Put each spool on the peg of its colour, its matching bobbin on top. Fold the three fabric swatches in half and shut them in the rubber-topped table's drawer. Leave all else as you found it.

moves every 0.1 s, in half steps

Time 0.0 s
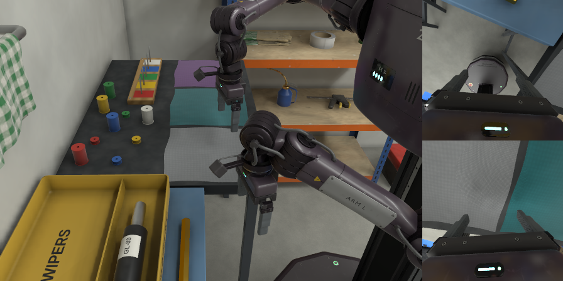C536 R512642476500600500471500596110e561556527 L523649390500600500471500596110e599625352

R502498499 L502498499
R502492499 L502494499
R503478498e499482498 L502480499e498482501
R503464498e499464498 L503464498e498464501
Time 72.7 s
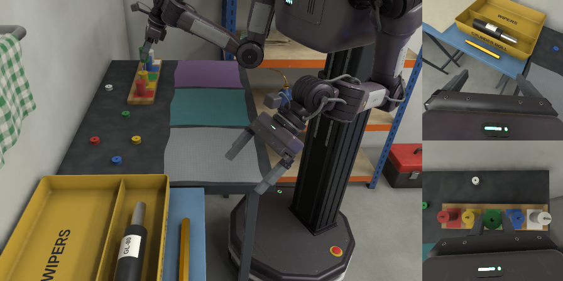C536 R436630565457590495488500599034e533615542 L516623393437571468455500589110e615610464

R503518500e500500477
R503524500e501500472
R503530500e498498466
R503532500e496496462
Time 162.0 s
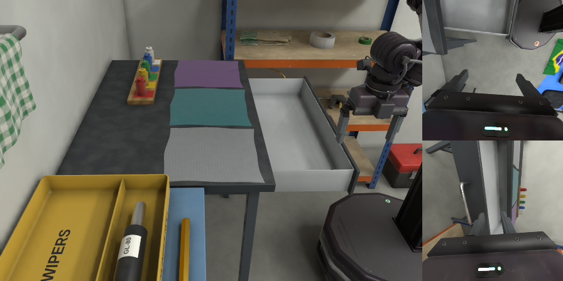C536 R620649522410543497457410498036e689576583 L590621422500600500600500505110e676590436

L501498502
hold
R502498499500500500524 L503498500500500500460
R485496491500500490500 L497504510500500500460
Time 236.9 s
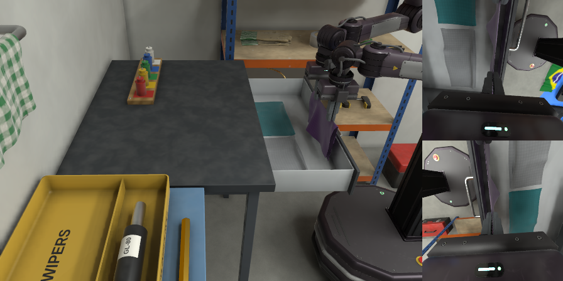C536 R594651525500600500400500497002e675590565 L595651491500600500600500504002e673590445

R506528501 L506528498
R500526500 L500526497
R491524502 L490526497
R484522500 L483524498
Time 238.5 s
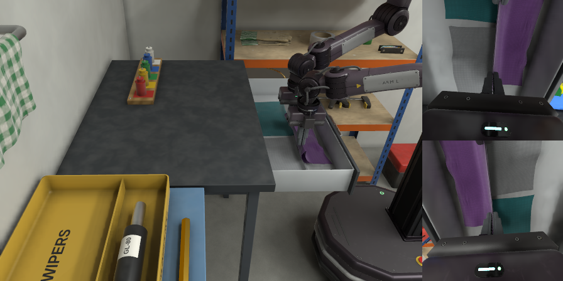C536 R572674524500600500400500497002e652589557 L574674490501600500600499504002e651589453

R474522500 L473522498
R479520499 L476518499
R484516500 L483516498
R487512500 L489512499
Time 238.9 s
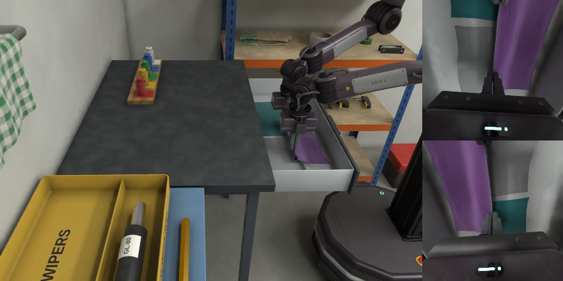C536 R567679524500600500400500497002e645588555 L569679490500600500600500504002e644586456

hold
hold
R503498500 L502498499
hold
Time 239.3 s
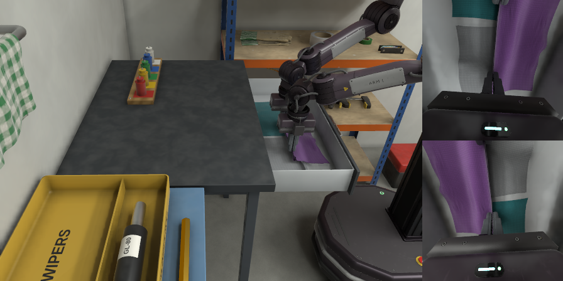C536 R566680524500600500400500496002e643587555 L568680489500600500600500504002e643586456

hold
R497498500500500500510 L496500498500502500510
R492498499500500500522 L492500499500502500522
R487498500 L487500500
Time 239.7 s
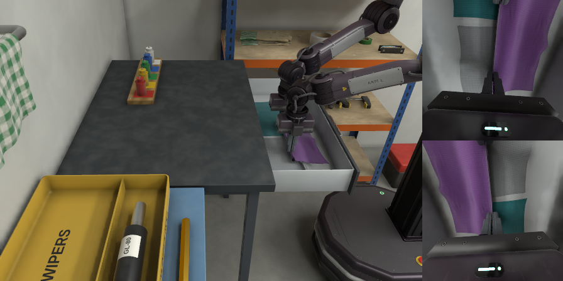C536 R565680524500600500400500496006e642587555 L567680489500600500600500503002e641585456

R484498500500500500530 L484498500501500502534
R483498498 L484496500
R483496498500500500503 L486494498500500500510
R489492499 L487492500
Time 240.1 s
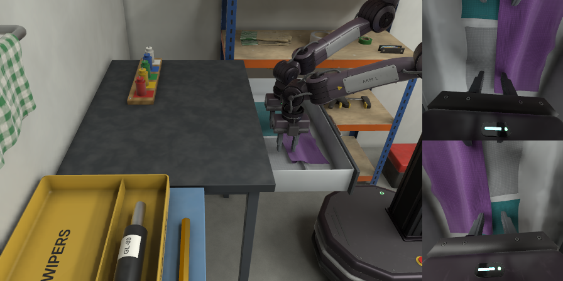C536 R561680524500600500400500496038e638585553 L563680489500600500600500503038e637583457

R492486499 L492488499
R497478500 L496478498
R500468500 L499468498
R506454501 L504454499
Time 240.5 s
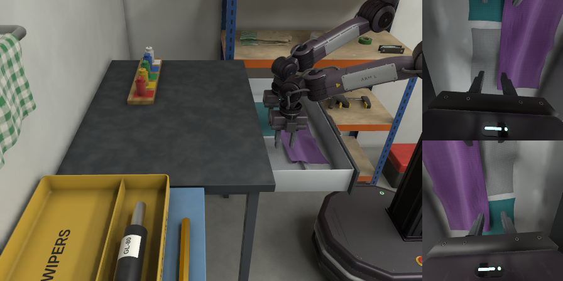C536 R560676524500600500400500496038e639586554 L561676489500600500600500503038e638584457

R511440501500500500503 L513442500500500500503
R524430501 L526430500
R537426502 L538426500
R542438502 L543436499
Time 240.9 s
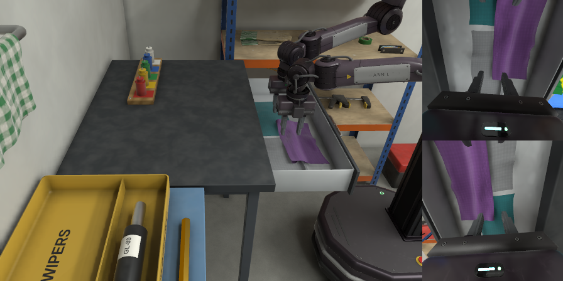C536 R565661524500600500400500496041e648589556 L566661489500600500600500503041e648588454

R542452502 L541452501
R541460501 L540460502
R538464500 L537464502
R524478501 L524478499
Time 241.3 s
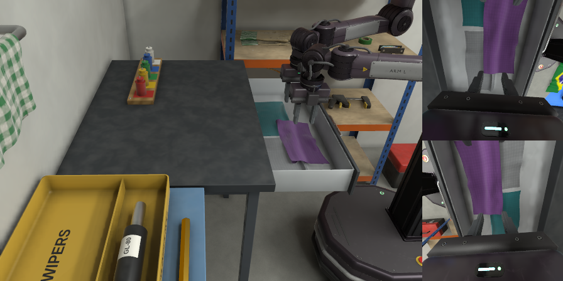C536 R573652524500600500400500496041e657590558 L574652490500600500600500503041e657590453

hold
hold
hold
L501498502
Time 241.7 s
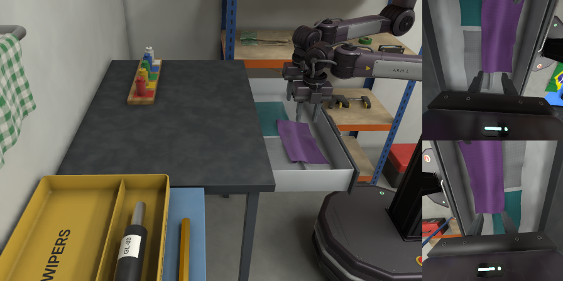C536 R574651525500600500400500496041e658590558 L575651489500600500600500503041e658590452

hold
hold
R503500498
hold
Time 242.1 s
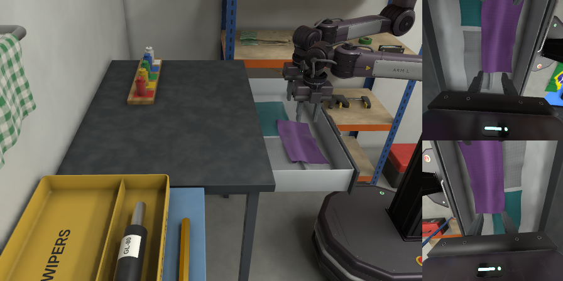C536 R574651524500600500400500496041e658590558 L576651490500600500600500503041e658590452

hold
hold
hold
B500504500
B499516501
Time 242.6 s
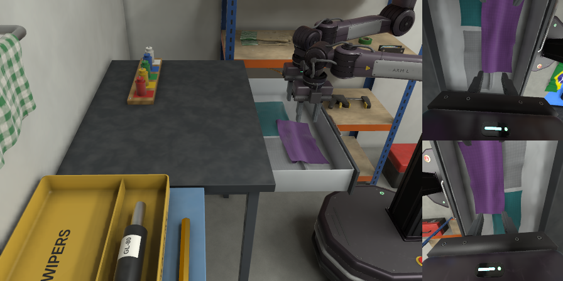C536 R574651524500600500400500496041e658590558 L575651489500600500600500503041e658590452

B498529502
B497535502
B497531502
B498518502
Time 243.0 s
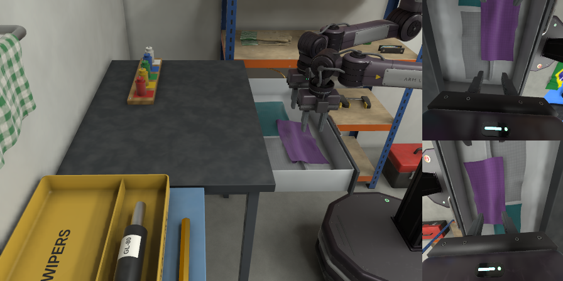C536 R576651509500600500400500496041e659590544 L577651474500600501600500504041e660590439

hold
hold
hold
hold
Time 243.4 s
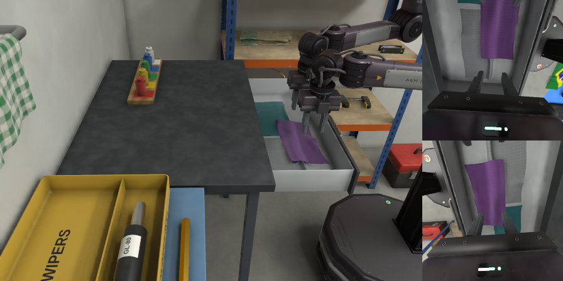C536 R576651510500600499400500496041e660590543 L577651476500600500600500504041e660590438

hold
hold
hold
hold
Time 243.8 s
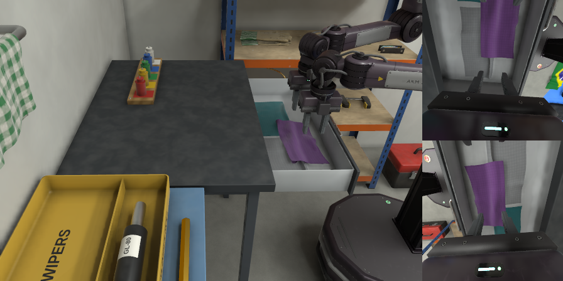C536 R576651508500600500400500496041e659590543 L577651474500600501600500504041e660590437

hold
R517498509500500513500 L508488481
R534498514500500523500 L515476458
R544496514499500528500 L520470448
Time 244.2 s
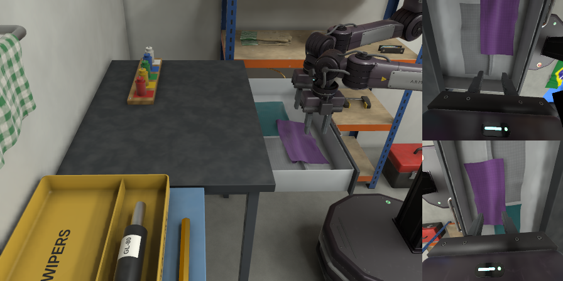C536 R579651510492600500400492496041e666591549 L578649470500600500600500504041e663590436

R541494513499502528500 L520470451
R540496515498500527500 L517472454
R537496514498500527500 L514474453
R536496513498500527500 L516474452
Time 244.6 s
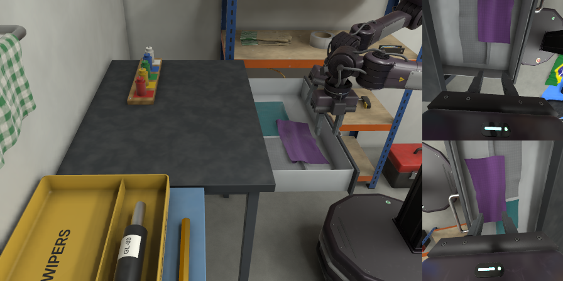C536 R588650513471596499404471496041e674586570 L582642459500600501600500504041e669591436

R538496513498500527500 L516472452
R543494512498500527500 L517472451
R543494512498500527495e469460565 L517474454498500501495
R541498511498500530500e478474537 L514478453
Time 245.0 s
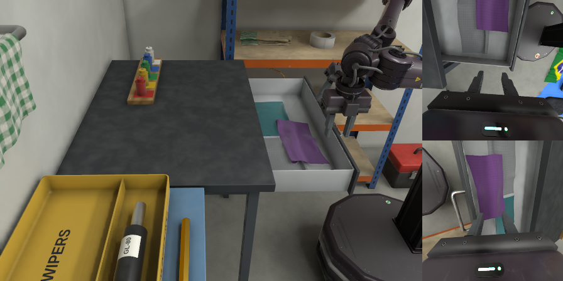C536 R596649517452588498412452497041e669576590 L586636449500600500600500504041e675590437

R541500511499500531500e490490516 L510484451
R541498511500502533500e506500501 L507486454
R541498511500502533500 L508486455
R543498509500502533500 L508486455
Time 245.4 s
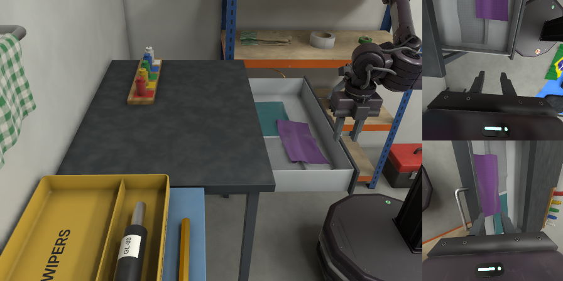C536 R605649519432573497427432498036e670575591 L587633439499600500600501504036e676590439

R544496511500500533500 L507486454
R544496511499500531500 L507486454
R543496509499502531500e540508479 L508486455
R542496508500502533500e550508473 L508486455
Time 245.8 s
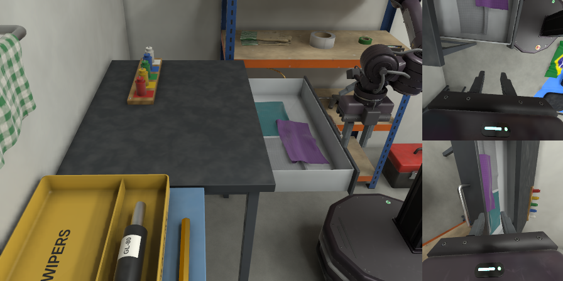C536 R615648521417555497445417498036e677576588 L589630429500600500600500504036e676590441

R542496508499500531500e550506473 L507486457
R527496505499500518500e533502484 L505492473
hold
L500498500499500498500
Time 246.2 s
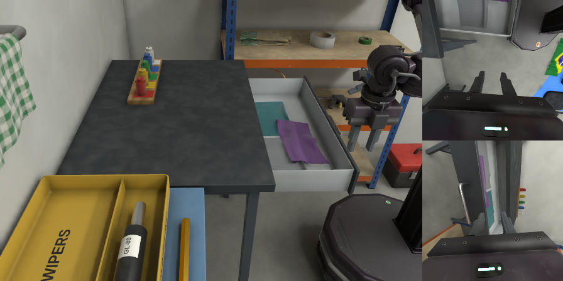C536 R620647522409542497458409499036e685577585 L589628423500600500600500504036e675590442

R500500500
hold
L504500499
R504508499e500510500 L504508499e502508499
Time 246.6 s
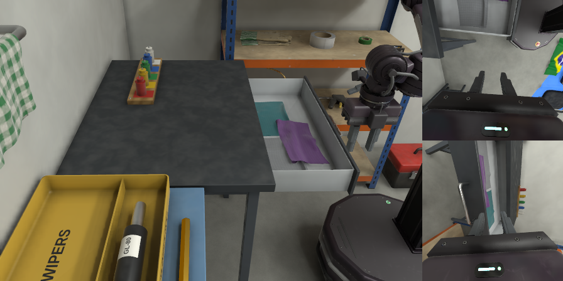C536 R620648523410543497457410499036e685577584 L589628423500600500600500504036e675590442

R502522499e498524501 L503522500e502524499
R500536500e497538500 L500536500e500538500
R500548500e500544497 L500548500e502542499
R500552500e501544494 L500552500e503542498
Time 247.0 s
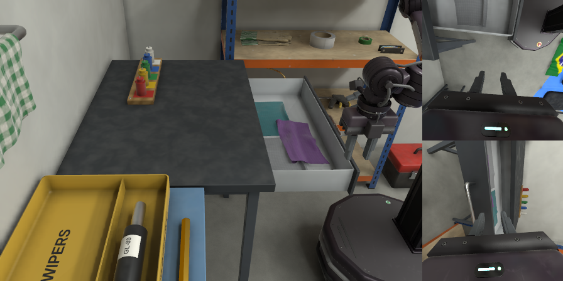C536 R620656523410543497457410499036e685584584 L589636423500600500600500504036e675597441

R502544499e500542497 L503544500e502540499
R503538500e498540501 L504536499e501540502
R503538500e500540503 L503536500e500540500
R503538500e500540500 L500538500e500540500
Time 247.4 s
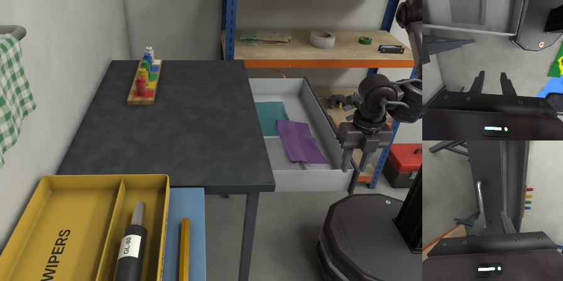C536 R620665522410543497457410499036e685594584 L589646423500600500600500504036e676606441

R502538499e500540500 L502540499e500540500
R500534500e500538503 L502534499e498540501
R500522500e501532507 L503522500e498536504
R503508500e499516506 Le497520502
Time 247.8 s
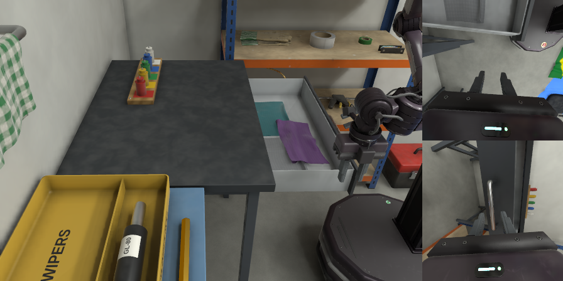C536 R620673522410543497457410498036e685602584 L589653423500600500600500504036e675615441

hold
hold
hold
hold
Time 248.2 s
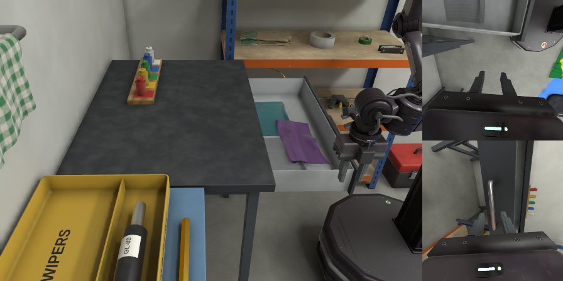C536 R620673522410543497457410499036e684602585 L589653423500600500600500504036e675615441

R478510497501500502500e505504491
R456520496e502508486
R459520497
R469516499
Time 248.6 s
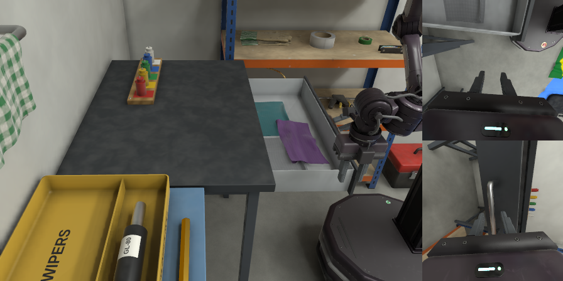C536 R612676522409542497458409498036e684604582 L589653423500600500600500504036e675615441

R479510499
R489506499
hold
hold
hold
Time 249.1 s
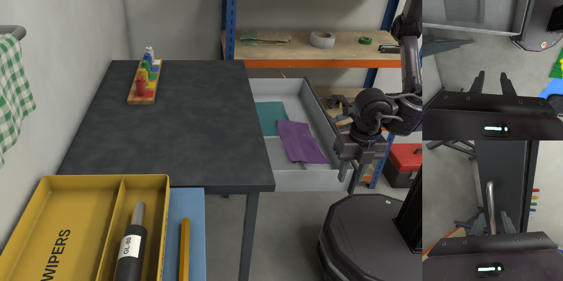C536 R610678522409542497458409498036e683605581 L589653423500600500600500504036e675615441

R501500502498500501464
hold
R502498499
R502498499
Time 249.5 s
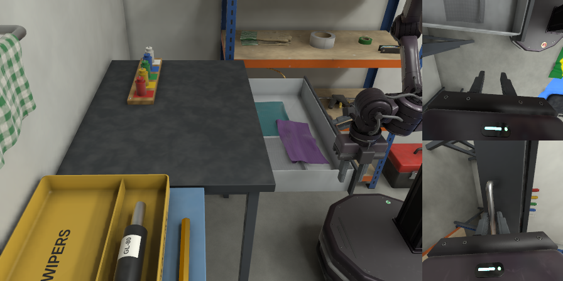C536 R610677522409542497458409499012e683604581 L589653423500600500600500504036e675615441

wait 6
R500500500
hold
hold
R494500499502500499500
R487500500
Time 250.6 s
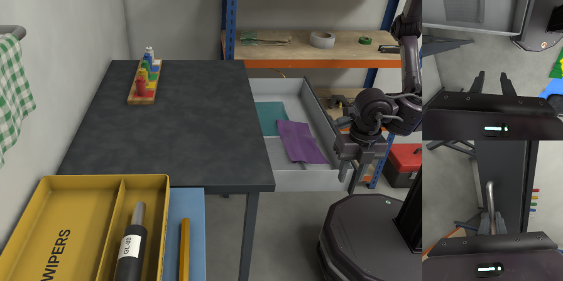C536 R610678522409542497458409498012e683604582 L590653423500600500600500504036e675615441

R479500499
R467500500
R456500499
R447500501
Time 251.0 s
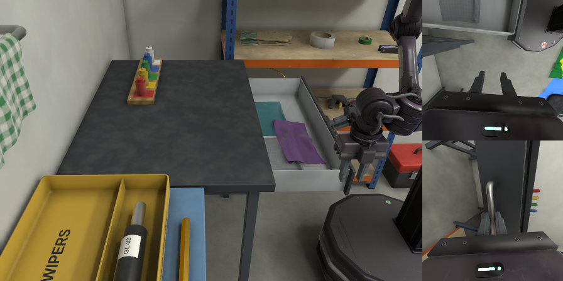C536 R606678522410543497457410498012e681605582 L590653423500600500600500504036e675615441

R442500500
R436500499
R430500499
R426500500
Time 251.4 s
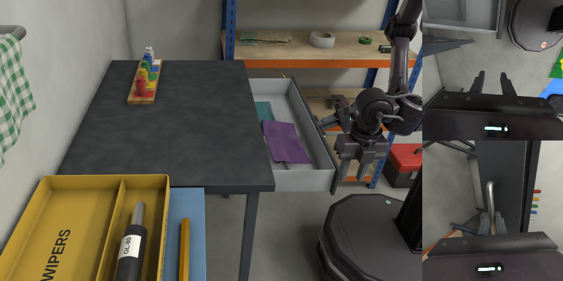C536 R594678521410543497457410498012e677606581 L590653423500600500600500504036e675615441

R423500499
R422500498
R420500499
R422500498
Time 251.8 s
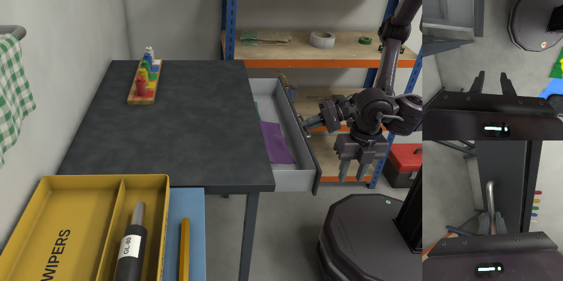C536 R580678521410543497457410498012e671607580 L590653423500600500600500504036e675615441

R422500498e457506491
R423500499
R422500498
R422500498
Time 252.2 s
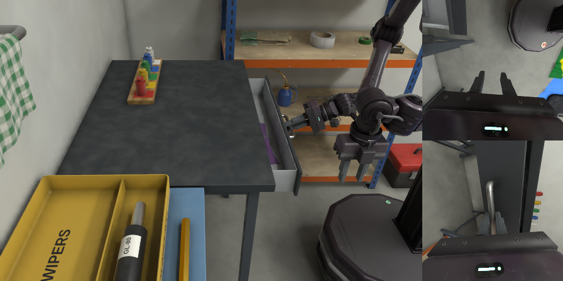C536 R566678520410543497457410498012e663609577 L590653423500600500600500504036e675615441

R423500499
R423500499
R425500498
R428500498
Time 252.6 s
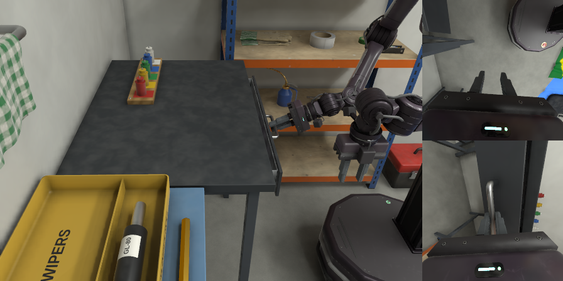C536 R552678520410543497458409498012e656610574 L590653423500600500600500504036e675615441

R433500499
R439500500
R444500500
R449500500500500500500
